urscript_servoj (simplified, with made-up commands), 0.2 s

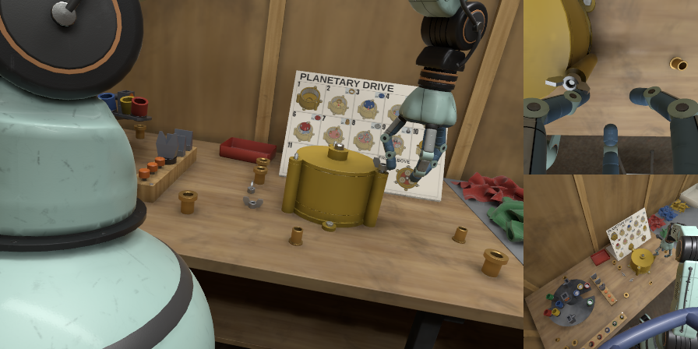R joints 51 38 86 9 52 65, 346 -436 144, 0 1 -100, -51 -86 -1, 51, tips 0 -35 147, 28 16 147, -28 16 147. Torso joints 268. Base. Camera -333 -211 342, 93 7 -35, 12 -99 12
servoj([0.8822, 0.6582, 1.4933, 0.1540, 0.9107, 1.1283])
rq_move(164)
set_thumb([0.000, -0.035, 0.147])
set_index([0.028, 0.016, 0.147])
set_middle([-0.028, 0.016, 0.147])
set_torso([0.268])
set_base([0.000, 0.000, 0.0000])

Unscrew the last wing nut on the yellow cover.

servoj([0.8539, 0.6909, 1.4219, 0.1449, 0.9410, 1.1706])
rq_move(167)
set_thumb([0.000, -0.032, 0.146])
set_index([0.028, 0.017, 0.147])
set_middle([-0.029, 0.016, 0.147])
set_base([0.000, 0.000, 0.0002])
